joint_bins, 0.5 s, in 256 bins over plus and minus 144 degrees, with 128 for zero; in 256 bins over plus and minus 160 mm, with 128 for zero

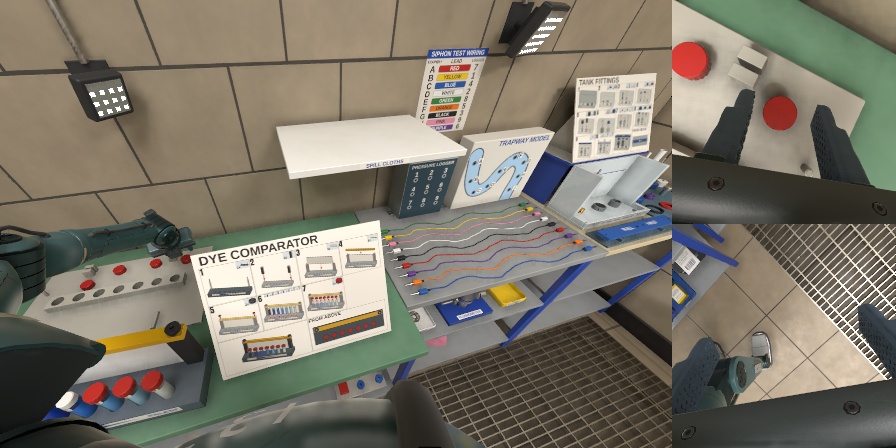R joints -67 48 20 135 -149 52 -152, 201 -369 864, 33 1 -94, -2 -100 -1, 110. L joints 59 62 -92 51 66 -35 56, 513 651 863, 37 39 -84, 72 -70 -1, 46. Torso joints 502. Base. Head 15 40. Camera 111 22 1439, 74 20 -64, 26 -97 0

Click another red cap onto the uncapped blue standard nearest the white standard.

128 128 128 128 128 128 128 255 125 124 129 121 130 132 125 106 128 128 128 128 128 128
